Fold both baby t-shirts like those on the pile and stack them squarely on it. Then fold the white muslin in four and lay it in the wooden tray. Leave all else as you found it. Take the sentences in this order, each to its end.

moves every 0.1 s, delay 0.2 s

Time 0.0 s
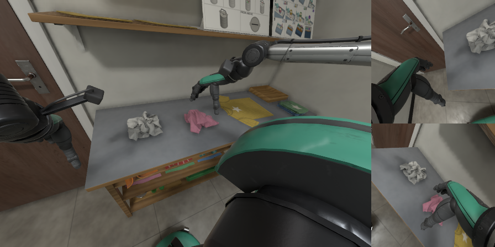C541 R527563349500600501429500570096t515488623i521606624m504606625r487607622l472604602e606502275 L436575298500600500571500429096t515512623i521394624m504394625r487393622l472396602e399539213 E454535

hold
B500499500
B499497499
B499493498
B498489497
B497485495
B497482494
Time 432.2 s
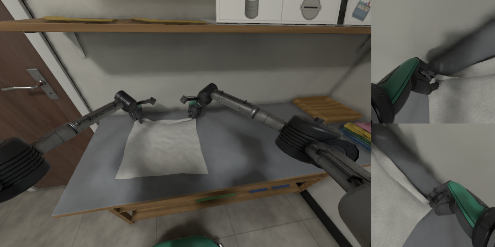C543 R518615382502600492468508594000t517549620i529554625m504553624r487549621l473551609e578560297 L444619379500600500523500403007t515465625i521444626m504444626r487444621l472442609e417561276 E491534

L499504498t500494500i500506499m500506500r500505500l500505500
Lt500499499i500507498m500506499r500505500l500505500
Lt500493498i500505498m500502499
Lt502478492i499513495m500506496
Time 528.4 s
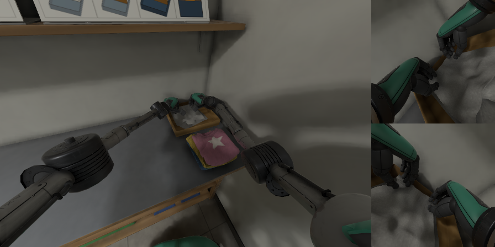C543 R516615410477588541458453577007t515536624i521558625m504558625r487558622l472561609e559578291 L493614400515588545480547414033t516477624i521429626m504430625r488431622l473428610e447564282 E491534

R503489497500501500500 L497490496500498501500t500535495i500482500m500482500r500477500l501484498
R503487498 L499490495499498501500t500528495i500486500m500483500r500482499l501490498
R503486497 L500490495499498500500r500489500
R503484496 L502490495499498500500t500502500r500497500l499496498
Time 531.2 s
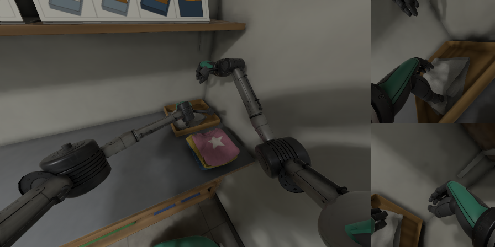C543 R524570404480588543463453580007t515536624i521558625m504558625r487558622l472561609e568574292 L508610378499595531503531405084t515503624i521404626m504404626r488404622l473406607e447567280 E491534

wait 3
L500498500
L500495500
L500492500
L499491500
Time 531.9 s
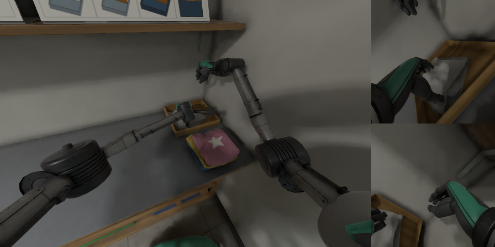C543 R524570404480588543462453580007t515536624i521558625m504558625r487558622l472561609e568574292 L508610378499595531503531405084t515503624i521404626m504404626r488404622l473406607e447567280 E491534

L499489500
L500487501
L500486501
L500486501
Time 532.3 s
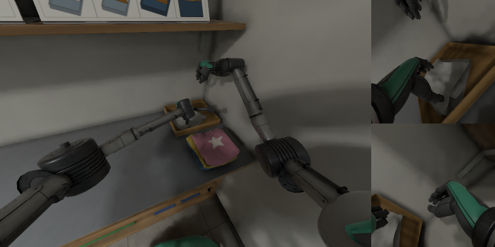C543 R524570404480588543462453580007t515536624i521558625m504558625r487558622l472561609e568574292 L508606378499595531503531405084t515503624i521404626m504404626r488404622l473406607e446565281 E491534

L498486502
L496486503
L493487504501501500500
L489488505502502500500
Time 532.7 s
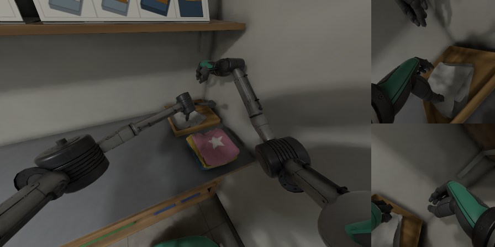C543 R524570404480588543462453580007t515536624i521558625m504558625r487558622l472561609e568574292 L508600379499595531503531405084t515503624i521404626m504404626r488404622l473406607e445563282 E491534

L485487507503503500500e485494501
L482487509503503500500
L480487510503503500500
L479489510504504500500
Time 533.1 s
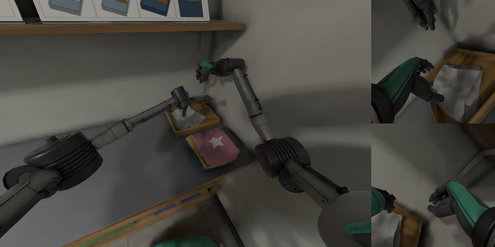C543 R524570404480588543462453580007t515536624i521558625m504558625r487558622l472561609e568574292 L502594382500594534500534406084t515503624i521404626m504404626r488404622l473406607e440561282 E491534

L479490510504504499500
L481492509503503499500
L486493507502502500500
L490495504502502500500
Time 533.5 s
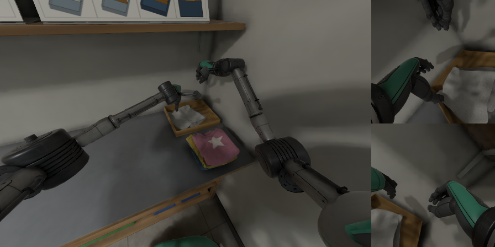C543 R524570404480588543462453580007t515536624i521558625m504558625r487558622l472561609e568574292 L494590387502592539495539408084t515503624i521404626m504404626r488404622l473406607e433560281 E491534

L494497502
hold
hold
hold
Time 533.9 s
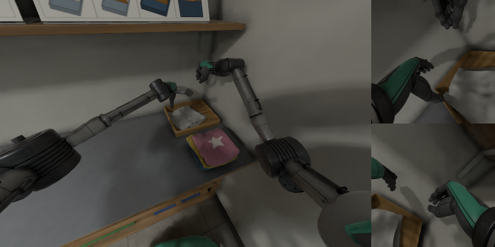C543 R524570404480588543462453580007t515536624i521558625m504558625r487558622l472561609e568574292 L490588388503591541493541409084t515503624i521404626m504404626r488404622l473406607e431560281 E491534

R499502499t500506500i500496500m500495500r500494500l500494500 L500499499
R497506499 L498499498
R495510498i500495500m500495500r500494499l501494500 L497498497
R493513498t500504500i500495500m500496500r500496499l501496500 L495497497
R492516498500499500500t501509497i500496499m500497499 L494496496
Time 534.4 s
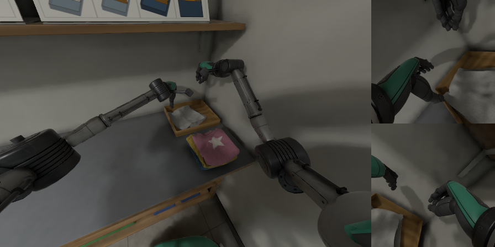C543 R523572404480588543462453580000t515540625i521554625m504554626r487554622l472556609e567576292 L489588388503591541493541409084t515503624i521404626m504404626r488404622l473406607e430560280 E491534

R491520498t503522491i499489495m500494497 L494496495
R491521498t503526488i499487494m500493496 L494496495499499500500
R491522498t502515494i499491496m500496498 L493496495
R492522499t501504499i499496499m500499500 L494495495
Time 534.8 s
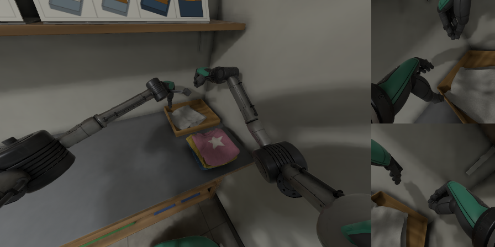C543 R519579403480588542462453579000t514545623i521553625m504551625r487551621l473553610e566579290 L487587386503591541494541409084t515503624i521404626m504404626r488404622l473406607e427560280 E491534

R492522500t501500500i499498500m501500500 L494495494
R492523500500499500500i500498499 L493495494e490496497
R491523501t501501499 L494495495
R492524502i500498499 L493495495
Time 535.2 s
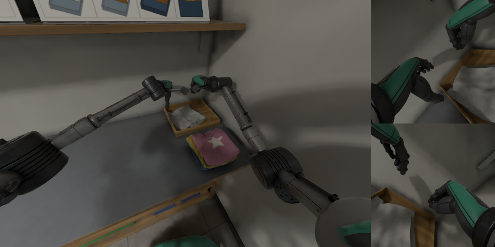C543 R516589403480588542462453579000t514544624i521554626m504551625r487551621l473553610e564582288 L484585384503591540494540409084t515503624i521404626m504404626r488404622l473406607e423559278 E491534

R492526502e497502499 L493495494
R492525502m500499500e501500501 L494495495
R494522503t500503499e499499501 L495495496
R496519503e496500501 L497497497
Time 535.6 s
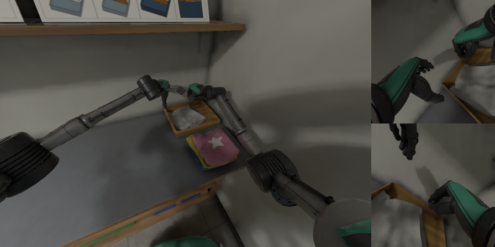C543 R512600404479588542461453579000t515544624i522553626m504551625r487551621l473553610e563583287 L481583382503591540494540409084t515503624i521404626m504404626r488404622l473406607e420559277 E491534

R496516502e496500500 L498498498
R498514501 L499499499
R499511501
R500509501
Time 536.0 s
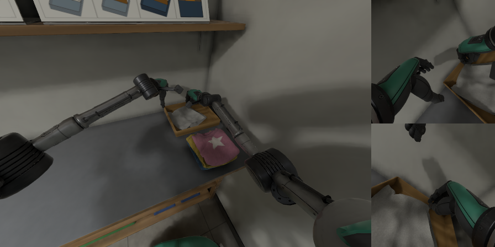C543 R510609405479588542461453579000t515544624i522553626m504551625r487551621l473553610e561582288 L480582381503591540494540409084t515503624i521404626m504404626r488404622l473406607e418559277 E491534

R500506500 L500499499
R500504500
Ri499497499 L500499500
hold
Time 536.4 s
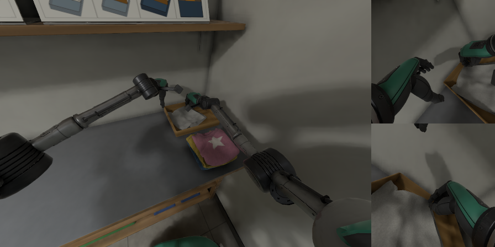C543 R510612405479588542461453579000t515544624i522553626m504551625r487551621l473553610e561582288 L480582381503591540494540409084t515503624i521404626m504404626r488404622l473406607e418559277 E491534

Rt501504499
Rt501503499
hold
R499500500m500499499
R499502500
R499504501
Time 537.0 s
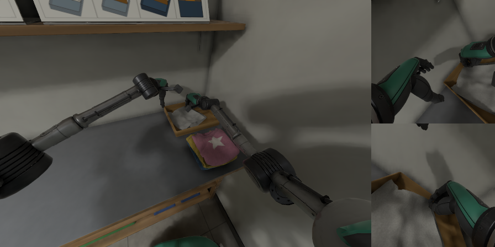C543 R510613405479588542461453579000t515544624i521553626m504551625r487551621l473553610e560582288 L480582381503591540494540409084t515503624i521404626m504404626r488404622l473406607e418559277 E491534

R500506501
R500505501
R499505501
R499504501i500498499
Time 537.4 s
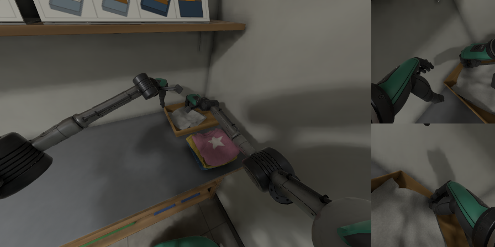C543 R510615406479588542461453579000t515544624i521553626m504551625r487551621l473553610e560582288 L480582381503592540494540409084t515503624i521404626m504404626r488404622l473406607e418559277 E491534

R499504501r500496500l500497500
Rt502516494i499491496m500496498l500496500
R500501500t504528486i498484493m501493496
R501501500t505534482i498480491m501491495
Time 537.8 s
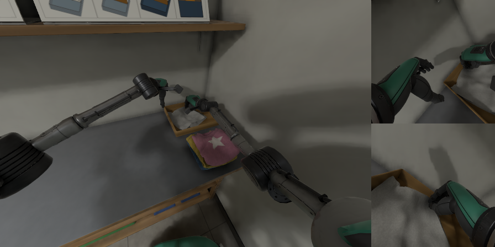C543 R509617406479588542461453579000t515544623i521553625m504551625r487548621l472551610e559581288 L480582381503592540494540409084t515503624i521404626m504404626r488404622l473406607e418559277 E491534

R500501500
R500501501t506530483
Ri499479490
hold
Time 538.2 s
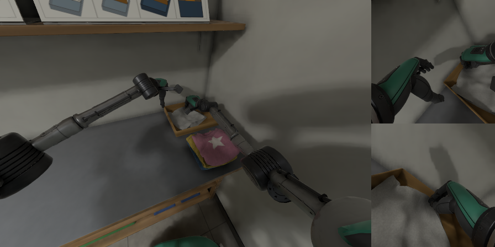C543 R509617406479588542461453579000t514550622i521554626m505551625r487547621l473549610e558581289 L480582381503591540494540409084t515503624i521404626m504404626r488404622l473406607e418559277 E491534

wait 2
R500500500
R500501500
hold
R501501501
R503501502
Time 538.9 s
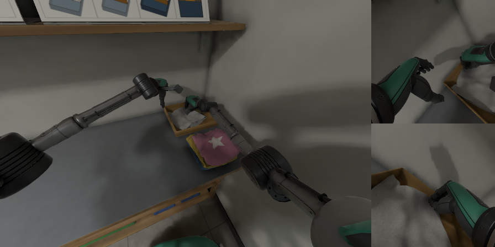C543 R509618406479588542461453579000t514550622i521554626m505551625r487547621l473549610e558581289 L480582381503592540494540409084t515503624i521404626m504404626r488404622l473406607e418559277 E491534

R504500502
R505500502
R505500502
R506500502
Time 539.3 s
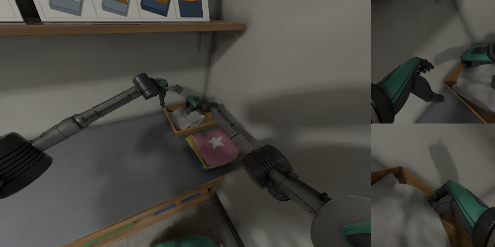C543 R511618407479588542461453579000t514550622i521554626m505551625r487547621l473549610e559580289 L480582381503591540494540409084t515503624i521404626m504404626r488404622l473406607e418559277 E491534

R505501503
R505501503
R505501502
R506501502
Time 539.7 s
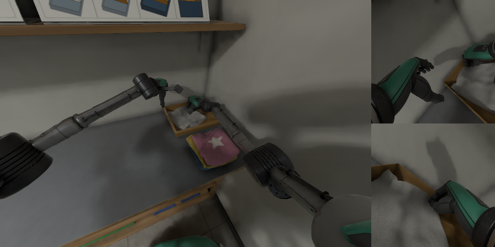C543 R513618409479588542461453579000t514550622i521554626m505551625r487547621l473549610e559579290 L480582381503591540494540409084t515503624i521404626m504404626r488404622l473406607e418559277 E491534

R505501502
R505501502
R505501502
R505501502
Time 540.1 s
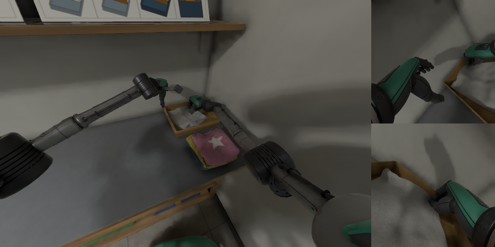C543 R515619409479588542461453579000t514550622i521554626m505551625r487547621l473549610e560578291 L480582381503591540494540409084t515503624i521404626m504404626r488404622l473406607e418559277 E491534

R506501502
R506501502
R506501502
R506501502
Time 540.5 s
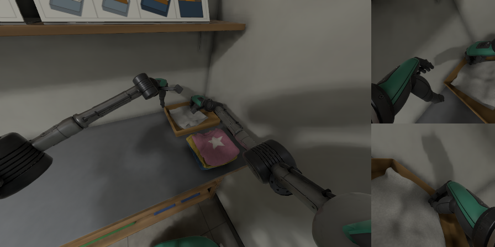C543 R518619410479588542461453579000t514550622i521554626m505551625r487547621l473549610e560577291 L480582381503591540494540409084t515503624i521404626m504404626r488404622l473406607e418559277 E491534

R504501502
R502501501
hold
hold
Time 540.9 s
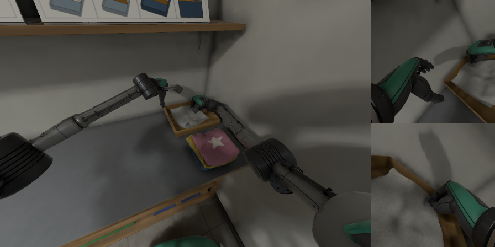C543 R519619411479588542461453579000t514550622i521554626m505551625r487547621l473549610e560576292 L480582381503591540494540409084t515503624i521404626m504404626r488404622l473406607e418559277 E491534

R500500500
R501499500
R501497500
R500495500
R500491500500501500500
R500488499
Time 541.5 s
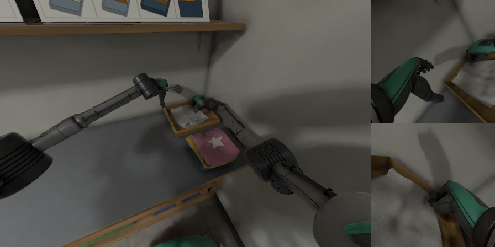C543 R519618411480588542461453579000t514550622i521554626m505551625r487547621l473549610e561577292 L480582381503592540494540409084t515503624i521404626m504404626r488404622l473406607e418559277 E491534

R500486498
R500485498
R500483499
R501482499r500504500l500502500
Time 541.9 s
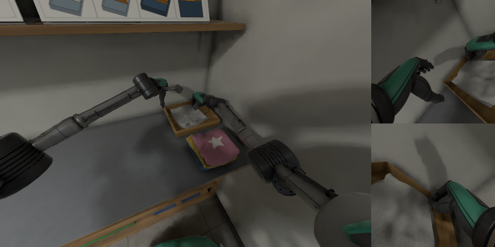C543 R520612411480588542462453580000t514550622i521554626m505551625r487547621l473549610e563577291 L480582381503591540494540409084t515503624i521404626m504404626r488404622l473406607e418559277 E491534

R501480498l500504500
R501479497
R502474495t505525485i498481491
R504471494t503517490i499486494m500494497
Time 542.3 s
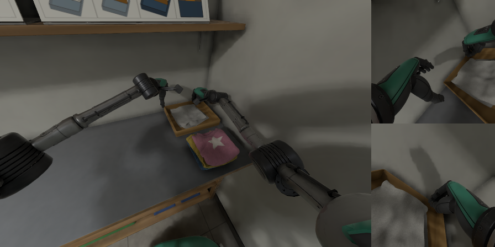C543 R520604410480588542462453580000t514550622i521554626m505551625r487550621l473552609e565577291 L480582381503592540494540409084t515503624i521404626m504404626r488404622l473406607e418559277 E491534

R505469494t502509495i499492497m499497499
R504469494t500500499i498497499m499499500
R504470494t500496500i499499500m499500500
R503473495i500499500
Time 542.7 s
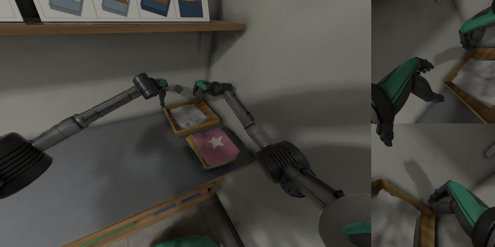C543 R522591408480588543462453580000t514548622i522553626m503551625r487550621l473553610e569577291 L480582381503591540494540409084t515503624i521404626m504404626r488404622l473406607e418559277 E491534

R503475495
R502476495
R502477496
R502478497t500501500
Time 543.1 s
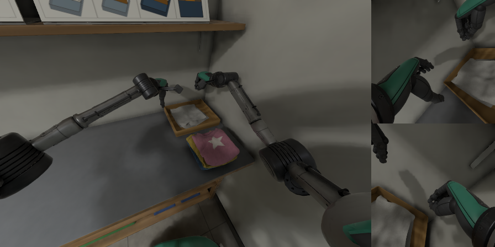C543 R523580405480588542462453580000t514545622i523553626m503551625r487551621l473553610e571575291 L480582381503592540494540409084t515503624i521404626m504404626r488404622l473406607e418559277 E491534

R502481497499501500500
R502485497m501500500
R501488498i499498499
R501492499
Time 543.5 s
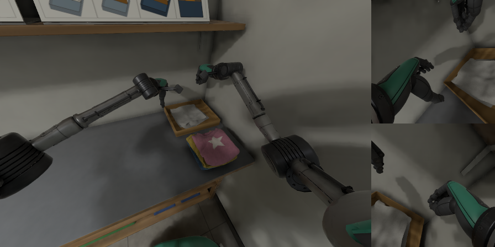C543 R524572404480589542463454580000t514545622i523553626m503551625r487551621l473553610e572573293 L480582381503591540494540409084t515503624i521404626m504404626r488404622l473406607e418559277 E491534

R500496500t500501500m500499500
hold
hold
R500500499
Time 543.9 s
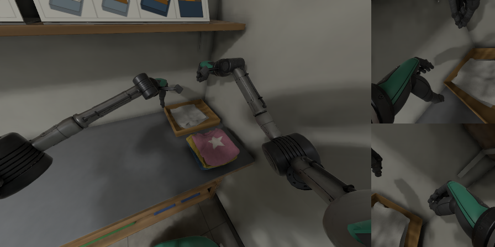C543 R524570404480589542463454580000t514545623i522553626m504551625r487551621l473553610e572572293 L480582381503592540494540409084t515503624i521404626m504404626r488404622l473406607e418559277 E491534

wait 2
L503501499
L508503499
L513506500499499500500
L516509500498498501500
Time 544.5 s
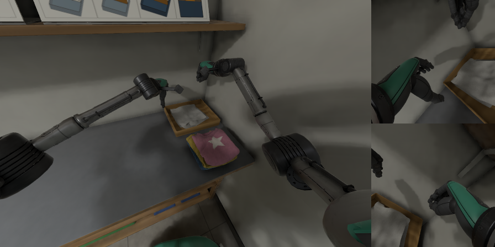C543 R524570404480589542463454580000t514545623i522553626m504551625r487551621l473553610e572572293 L481582381503591540494540409084t515503624i521404626m504404626r488404622l473406607e419559277 E491534

L520511499498498501500
L522512499498498500500
L522513499498499500500
L521513499498499500500
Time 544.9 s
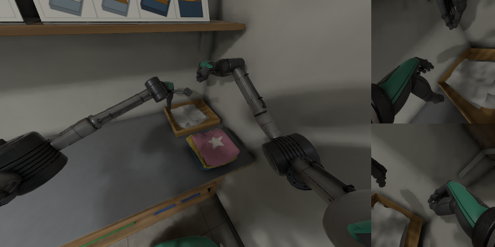C543 R524570404480589542463454580000t514545623i522553626m504551625r487551621l473553610e572572293 L490587380501593537497537407084t515503624i521404626m504404626r488404622l473406607e427561279 E491534

L519513499498498500500
L518512499498498500500
L516512499498499500500
L515513499498499500500e514500503
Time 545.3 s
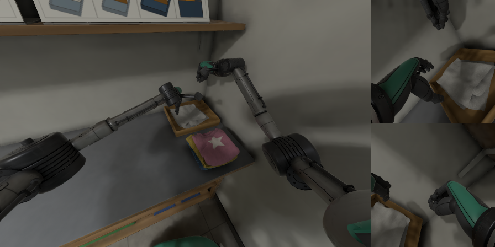C543 R524570404480589542463454580000t514545623i522553626m504551625r487551621l473553610e572572293 L498593380500594534499534406084t515503624i521404626m504404626r488404622l473406607e435562281 E491534

L513513499498499500500e513500502
L512512499499499500500e513501501
L511512498499499500500
L511513498499499500500
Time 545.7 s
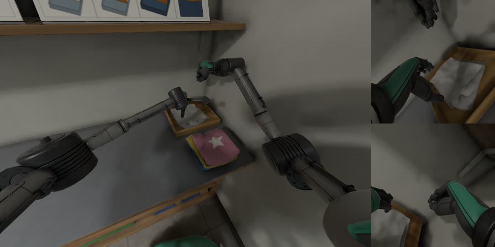C543 R524570404480589542463454580000t514545623i522553626m504551625r487551621l473553610e572572293 L504598380500595532500532405084t515503624i521404626m504404626r488404622l473406607e441563282 E491534

L509513499498499500500
L509513499498499500500
L508512499499499500500
L507512498499499500500e508499501
